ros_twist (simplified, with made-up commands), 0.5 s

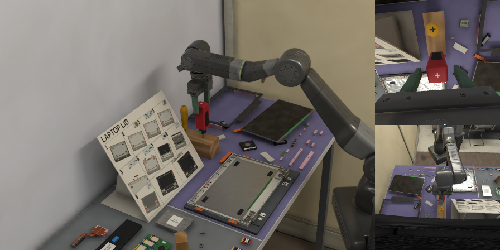R 380 603 216, 0 -1 -100, 86 -50 0, 70. Base. Camera -1283 527 1142, 85 7 -52, 4 -100 -7

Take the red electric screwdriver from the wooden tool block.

twist: {linear: {x: -0.001, y: 0.000, z: -0.082}, angular: {x: 0.00, y: 0.00, z: 0.00}}
gripper: {position: 0.070}
cmd_vel: {linear: {x: 0.000, y: 0.000}, angular: {z: 0.000}}
